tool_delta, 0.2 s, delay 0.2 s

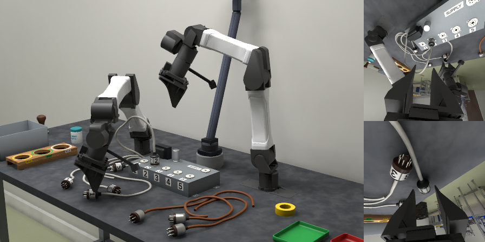R -281 649 1675, -43 90 -1, 1 -1 -100, 48. L -30 428 1880, -49 87 0, 3 2 -100, 39. Camera 692, 0 25 97, 100 2 0

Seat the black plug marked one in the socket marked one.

R505501525500500500500 L500500500500500500501
